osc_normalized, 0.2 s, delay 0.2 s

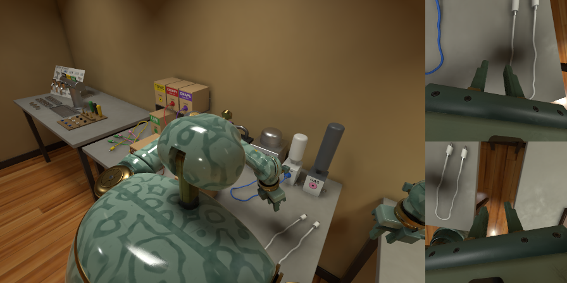R 493 -378 225, 25 9 -97, 35 -94 1, 30. L 517 -68 118, 28 -18 -94, -53 -85 0, 29. Base. Camera -96 -201 732, 70 50 -51, 60 -80 4

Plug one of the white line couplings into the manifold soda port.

[0.000, 0.000, 0.000, 0.000, 0.000, 0.000, 0.45, 0.170, 0.015, -0.016, 0.003, -0.001, 0.182, 0.47, 0.000, 0.000, 0.000]
